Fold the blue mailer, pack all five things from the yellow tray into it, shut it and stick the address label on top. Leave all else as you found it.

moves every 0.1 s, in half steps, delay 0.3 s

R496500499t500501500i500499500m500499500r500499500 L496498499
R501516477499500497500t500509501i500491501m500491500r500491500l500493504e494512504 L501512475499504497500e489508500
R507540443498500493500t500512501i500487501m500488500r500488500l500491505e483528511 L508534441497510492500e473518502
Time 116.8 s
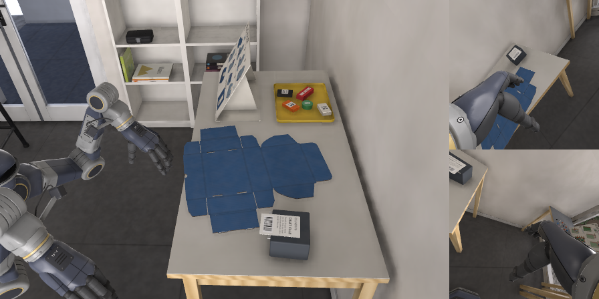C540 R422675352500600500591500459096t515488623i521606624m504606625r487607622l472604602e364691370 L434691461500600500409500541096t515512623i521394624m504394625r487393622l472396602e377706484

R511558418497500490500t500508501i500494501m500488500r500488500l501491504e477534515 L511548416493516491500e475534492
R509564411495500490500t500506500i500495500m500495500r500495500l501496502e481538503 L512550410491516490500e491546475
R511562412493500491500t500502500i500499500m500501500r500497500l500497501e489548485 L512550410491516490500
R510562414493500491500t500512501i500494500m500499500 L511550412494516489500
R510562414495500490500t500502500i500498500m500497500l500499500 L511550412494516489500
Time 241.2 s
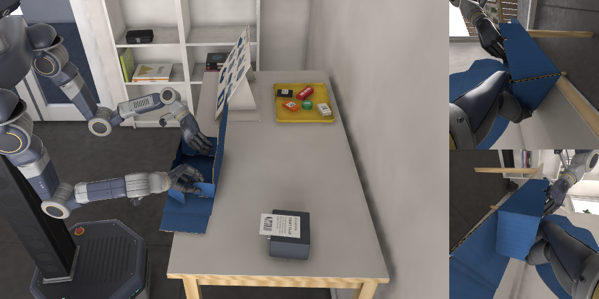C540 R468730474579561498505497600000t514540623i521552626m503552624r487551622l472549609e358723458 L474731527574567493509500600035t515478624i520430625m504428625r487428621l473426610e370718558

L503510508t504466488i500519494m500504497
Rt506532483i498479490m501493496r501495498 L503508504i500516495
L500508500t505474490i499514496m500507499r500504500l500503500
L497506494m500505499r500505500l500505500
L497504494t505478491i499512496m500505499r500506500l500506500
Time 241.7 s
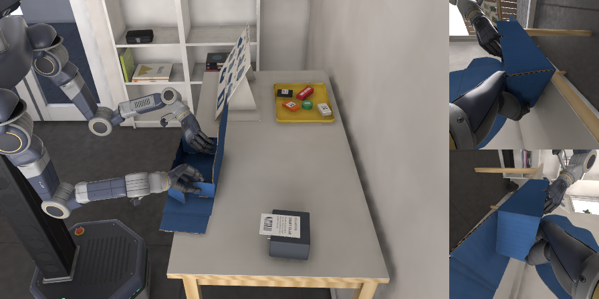C540 R468730474579561497505497600000t514540623i521552626m503551624r487550622l472549609e359723458 L475733530574567494508500600010t514464621i521442622m504437623r487434622l473433610e370718558

L499504494498504500500t505477490i500514495m500505499r500505500l500505500
L499504496496506501500t505479491r500504500
L499502496496506501500t505481493i500512496r501504498
L499502496t505484494i500508497m500503499r501504498
L500502498498504500500t504488496i500505498m500501499r500503499
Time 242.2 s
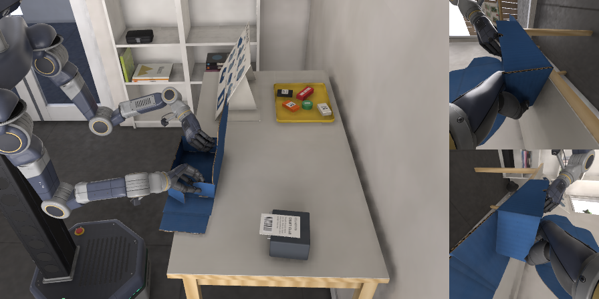C540 R468730474579561497505497600000t515540623i521552626m503551624r487550622l472549609e358723458 L475733531574566493509501600004t514462621i521443623m504442623r487441622l473440610e370718558

Lt504492498i500503499m501500500r500501500
L500502498498502500500t503496499i499502500
Lt503497500
Lt503498500m499500500
Lt502496500i500503499m499500501l500503500
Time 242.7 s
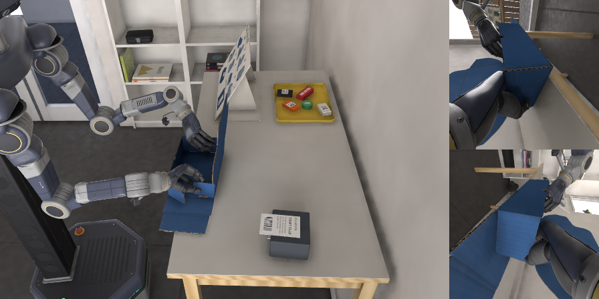C540 R468730474579561497505497600000t515540623i521552626m503551624r487550622l472549609e358723458 L475732531574567490512503599006t514463622i521443624m504441623r487441622l473440610e371717559

Rt504531484i498480490 Lt502497500i500502500
Rt503525488i498483492m501495497 Lt501498500
Rt502520492i499486494m501497499r501496498 Lt501499500i500500501l500502499
Rt502517493i500488495r501497499 Lt501500500i500499500
R500516500502500500500t502515494i499489495m501498499 Lt500501500m500499501
R500514500504500510500t501514495i498490496r500498499 Lt500501500r499500500l501500500
R500512500503500520500t501513495m500499499
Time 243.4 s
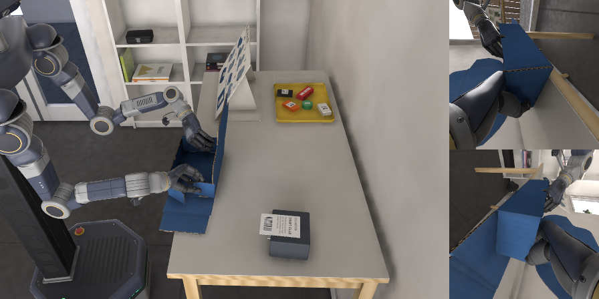C540 R468730474579561497505497600000t514540623i521552626m504552624r487550622l472549609e359723458 L475732530574567489512503599008t516465624i521443625m504441624r488442622l473442610e371717559

R500508500505500526500t501512496i499490496 Lt499500500
R500504500505500528500t501511496 Lr501501500l499500500
R500502498503500520500t501511497 Ll499500500
Ri498491497m500499500
Rl501499500 Ll500501500
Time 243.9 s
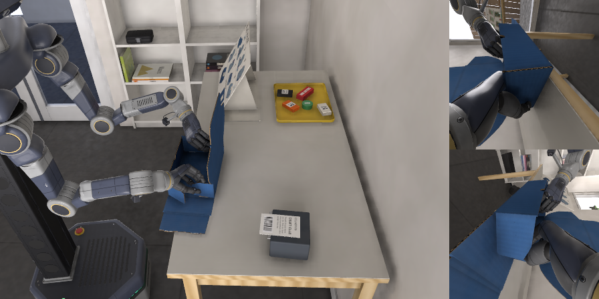C540 R467732474570571499505496600000t514539623i522553626m504552624r487551622l472549609e364722460 L475733530574567489512503599011t515467624i521441625m504440625r487441622l473442609e371717559

R498504500t501511496
Lt500499500m500501500
Rl502499499 Lt501495499i500504499m500502499r500502499
L498504500t501489497i500507498m500503499l500502500
L498506500t502486495i500508497m501504498r500503499
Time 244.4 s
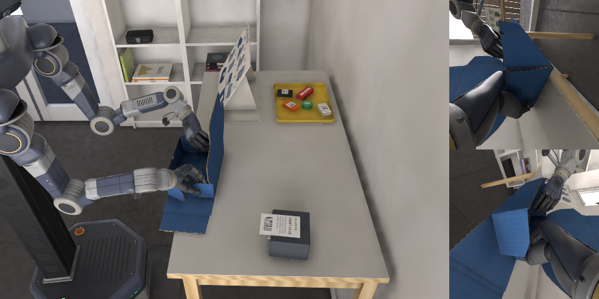C540 R467731474564577500506496600000t514539624i520553626m504553625r487551622l472549610e368721460 L475733530574567489512503599011t515467624i521441625m504440625r488441622l472443610e371717559

L498508500i500506498l501503499
L498514500t502487496
L498522500l501503499
L498530500
L498538500i500506499l501502500
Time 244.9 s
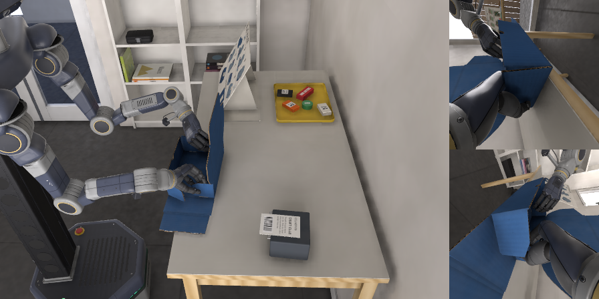C540 R467732474564577500506496600000t514539624i520552626m504552625r487551622l472550609e368721460 L475733530574567489512503599005t515464623i521444624m505443624r487443621l472443610e371717559

L498538500
Li499506498
hold
hold
Lt503492498i500503499m500501500r500501500l500502499
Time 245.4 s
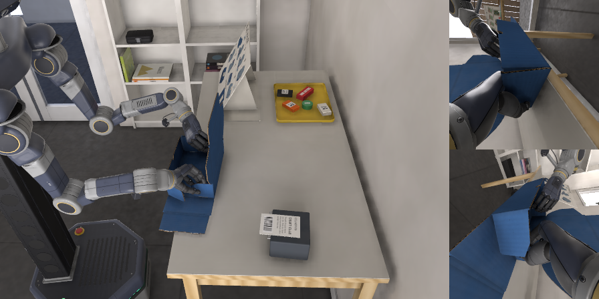C540 R467732473564577500506496600000t514539624i520552626m504552625r487551622l472550609e368721460 L475734530573567490511503599005t512464623i521445625m505443624r487443621l472443610e371717559

Lt501499500i501501500m500501500r500501500l500501500
Lt500501500i501499500m500499500r500499500l500499500
Lt500502500i500497500m500497500r500497500l501497500
Lt501503500i500496500m500495500r500495500
Lt501506500i500491500m500493500r500491500l500492500
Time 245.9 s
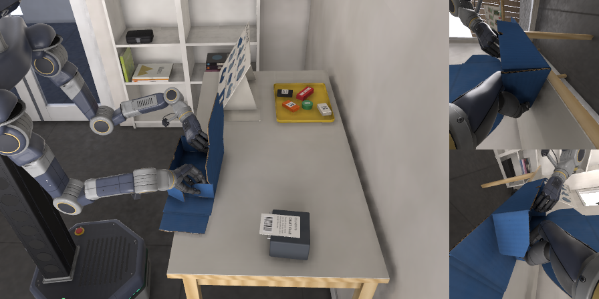C540 R467732473564577500506495600000t514539624i520552626m504552625r487551622l472550609e368721460 L475734530572568490511503599007t512466624i521444625m505443624r487443622l471443610e371717559

L500528502t502511500i500487500m500489501r500491500l499485500
Lt502509500m500491501r500490500l501487499
Li500493501m500494501r500494500l501492499
hold
Li500499500
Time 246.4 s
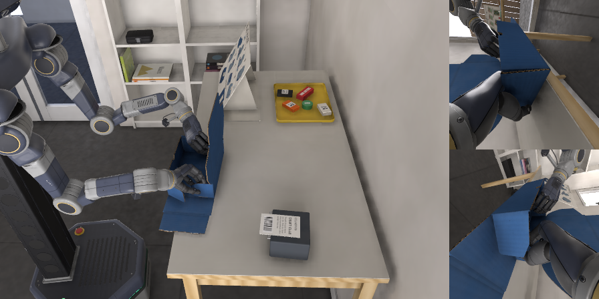C540 R467732473564577500506496600000t514539624i520552626m504552625r487551622l472550609e368721460 L475735530571569490511503599027t513475624i521432625m505432625r487432622l471430610e372717559

Lt501501501
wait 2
Rt503511496i500492497r501499500l501500500 L500522502
L500508502
L500494502
L500480502
L500472502
